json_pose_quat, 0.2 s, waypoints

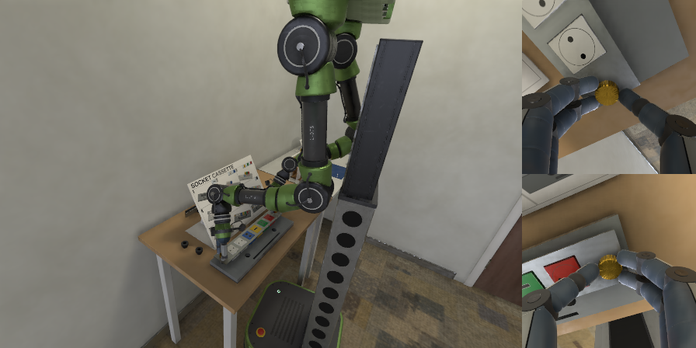R 220 -100 869, -1 -4 -100, -44 -90 4, 18, tips 0 -18 144, 12 16 146, -12 16 146. L 291 269 868, 3 -2 -100, -64 77 -3, 20, tips 0 18 145, 12 -19 146, -12 -17 147. Base. Camera -80 851 1568, 34 -82 -46, -91 -41 6
{"right": {"position": [0.220, -0.100, 0.869], "rotation": [0.019, 0.974, -0.224, -0.003], "gripper": 0.018, "thumb": [0.000, -0.018, 0.144], "index": [0.012, 0.016, 0.146], "middle": [-0.012, 0.016, 0.146]}, "left": {"position": [0.291, 0.269, 0.868], "rotation": [0.009, -0.339, 0.941, -0.014], "gripper": 0.020, "thumb": [0.000, 0.018, 0.145], "index": [0.012, -0.019, 0.146], "middle": [-0.012, -0.017, 0.147]}, "base": [0.000, 0.000, 0.000]}

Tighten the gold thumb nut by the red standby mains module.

{"right": {"position": [0.218, -0.099, 0.870], "rotation": [0.017, 1.000, -0.004, 0.001], "gripper": 0.021, "thumb": [0.000, -0.019, 0.144], "index": [0.012, 0.018, 0.146], "middle": [-0.012, 0.019, 0.146]}, "left": {"rotation": [0.004, -0.355, 0.935, -0.014], "gripper": 0.002, "thumb": [0.000, 0.013, 0.142], "index": [0.012, -0.012, 0.144], "middle": [-0.012, -0.012, 0.145]}}
